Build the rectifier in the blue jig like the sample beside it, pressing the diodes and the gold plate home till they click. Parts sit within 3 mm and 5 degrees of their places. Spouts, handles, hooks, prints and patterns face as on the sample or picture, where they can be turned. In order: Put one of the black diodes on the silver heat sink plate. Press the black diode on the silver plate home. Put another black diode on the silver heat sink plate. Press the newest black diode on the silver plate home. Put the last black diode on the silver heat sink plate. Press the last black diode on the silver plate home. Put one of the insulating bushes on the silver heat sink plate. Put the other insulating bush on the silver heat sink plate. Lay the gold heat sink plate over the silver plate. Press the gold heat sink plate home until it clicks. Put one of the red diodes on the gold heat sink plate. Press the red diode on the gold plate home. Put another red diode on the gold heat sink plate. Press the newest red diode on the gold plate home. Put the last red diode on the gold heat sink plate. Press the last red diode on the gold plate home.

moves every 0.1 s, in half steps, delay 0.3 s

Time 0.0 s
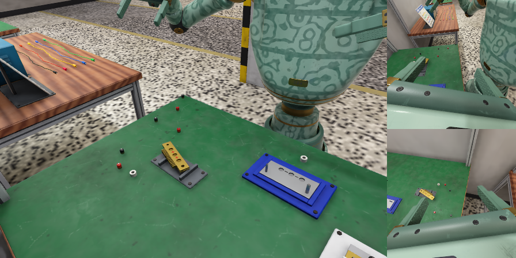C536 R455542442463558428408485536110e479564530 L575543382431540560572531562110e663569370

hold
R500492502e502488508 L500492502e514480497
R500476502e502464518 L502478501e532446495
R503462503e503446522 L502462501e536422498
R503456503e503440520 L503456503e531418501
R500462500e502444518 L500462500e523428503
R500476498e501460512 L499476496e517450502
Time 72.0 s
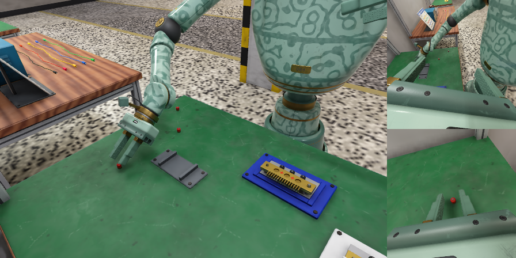C536 R438619379445554436424500565034e472561480 L575533382431540560572531562110e672547370

hold
R500500502
R500500500500500500466
hold
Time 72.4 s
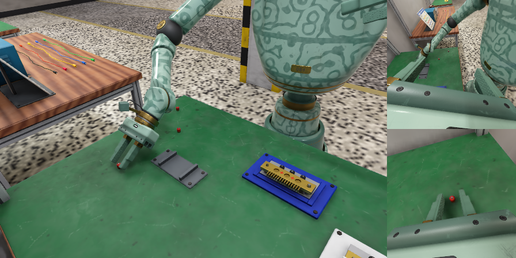C536 R438622378445554436424500565034e473562479 L575533382431540560572531562110e672547370

hold
hold
R500498502
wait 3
R502492500
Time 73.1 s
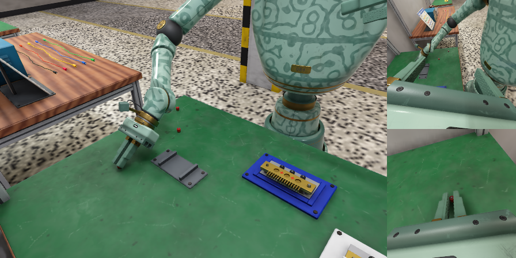C536 R438622378445554436424500565011e473562479 L575533382431540560572531562110e672547370

R504484499
R514472497
R526464496500498500500
R547460491500494500500
R566462484500490500500
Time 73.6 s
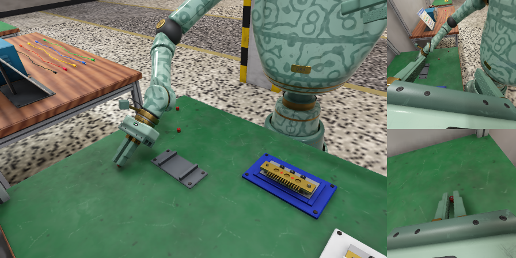C536 R439619378445554436424500565011e473562480 L575533382431540560572531562110e672547370

R588472479500484500500
R603484476500478500500
R611490474500474500500
R613494473500474500500
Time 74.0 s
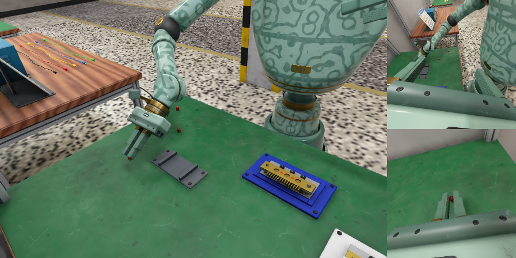C536 R450611375449554433421500561011e471560481 L575533382431540560572531562110e672547370

R615498475500474500500
R615498475498476500500
R615500475500476500500
R615500475500474500500
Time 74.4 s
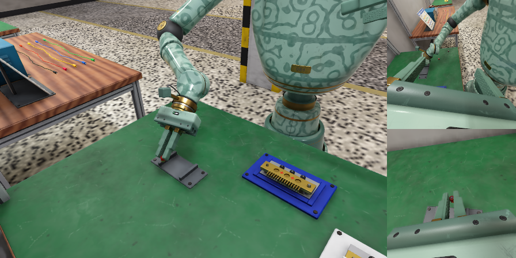C536 R478610369464554424410499543011e475564477 L575533382431540560572531562110e672547370

R615498473500474500500
R615498475500474498500
R615498475500474498500
R615500475500474500500
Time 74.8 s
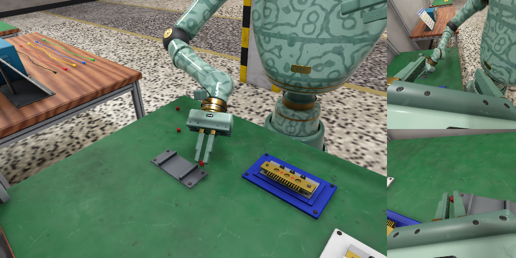C536 R500610364476554419404499527011e479567472 L575533382431540560572531562110e672547370

R613498475500474500500
R609498476500476500500
R598500481500478500500
R584500482500482500500
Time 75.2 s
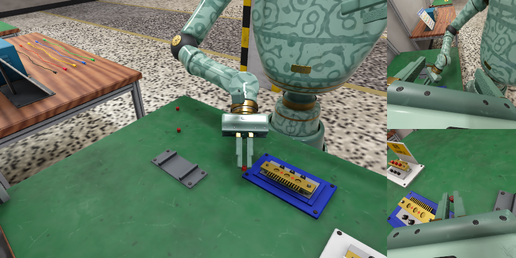C536 R529610357494554416400499506011e488571461 L575533382431540560572531562110e672547370

R569498486500484498500
R553500490500488500500
R536502494500492500500
R520502497
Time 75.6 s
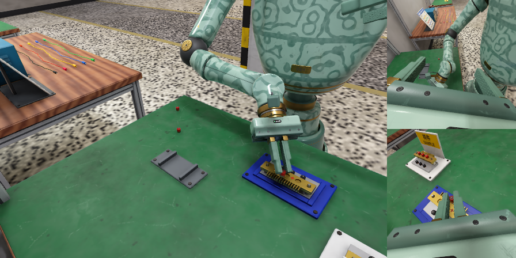C536 R546610353505554416400498493011e494571454 L575533382431540560572531562110e672547369

R510502500500498500500
R502500500
hold
hold
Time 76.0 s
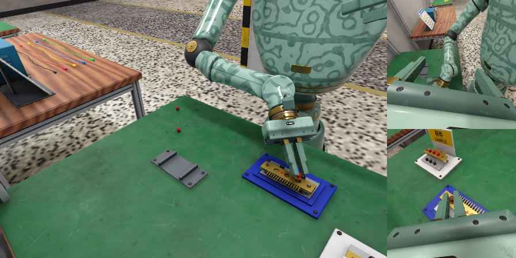C536 R553610352510554416401499488011e498572450 L575533382431540560572531562110e672547370

hold
hold
hold
R499500502
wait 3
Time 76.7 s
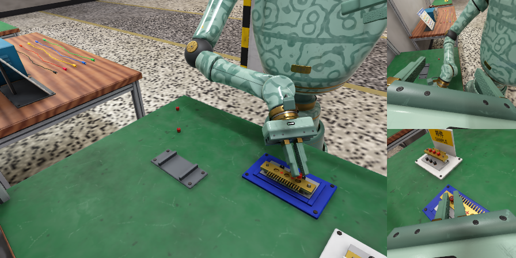C536 R553610352510554416401498488011e498571450 L575533382431540560572531562110e672547370

R502502500
R501506498
R502506500
R502506501
R500506502
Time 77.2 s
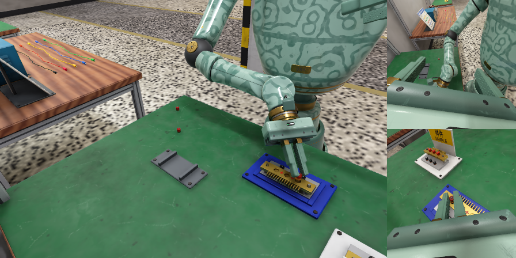C536 R553611352510554416401498488011e498572450 L575533382431540560572531562110e672547370

R500506500
R500506500
R500506500
hold
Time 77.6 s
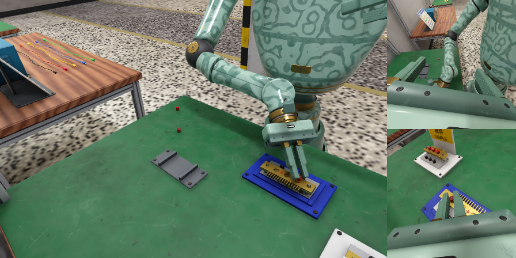C536 R553612352510554416401498487011e499572450 L575533382431540560572531562110e672547370

hold
hold
R500500500500500500500
hold
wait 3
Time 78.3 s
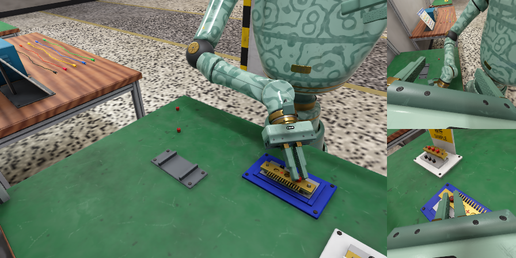C536 R553613351510554416401498487011e499572450 L575533382431540560572531562110e672547370

hold
hold
hold
R500500500500500500510
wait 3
R500496502
R500492502
R500488500
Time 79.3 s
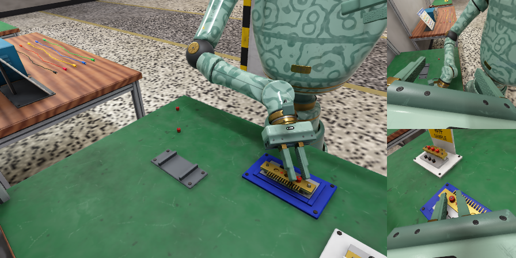C536 R553613351510554416401498487021e499572450 L575533382431540560572531562110e672547370

R500484500502500500500
R500482500502500500479
R500486502
R499494502
